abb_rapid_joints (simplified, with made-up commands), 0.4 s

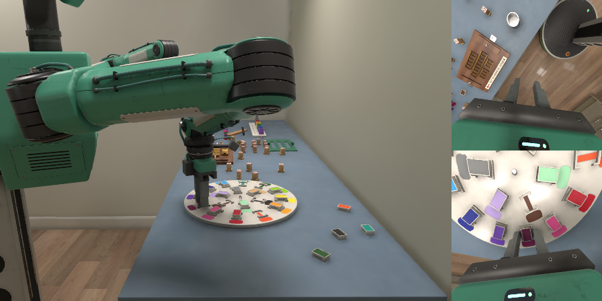R joints 101 38 -115 132 -97 71 -90, 394 -132 30, 0 -1 -100, 7 -100 1, 29. L joints 108 70 -87 132 108 -100 -21, 395 298 221, -1 0 -100, -100 -8 1, 30. Torso joints 572. Base. Camera 172 -950 387, 33 91 -25, 94 -34 -1
T_ROB_R: MoveAbsJ [100.7,37.8,-115.2,132.3,-96.7,70.9,-90.1], v10, fine, tool0;
T_ROB_R: g_MoveTo 29.5;
T_ROB_L: MoveAbsJ [107.6,69.6,-87.3,132.5,108.2,-99.9,-20.6], v10, fine, tool0;
T_ROB_L: g_MoveTo 29.5;
Set_torso [572.3];
Set_base [0.0,0.0,0.0];

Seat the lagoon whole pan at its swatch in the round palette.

T_ROB_R: MoveAbsJ [101.8,38.2,-114.3,132.7,-95.2,71.6,-90.5], v20, fine, tool0;
Set_base [0.0,-0.1,0.0];
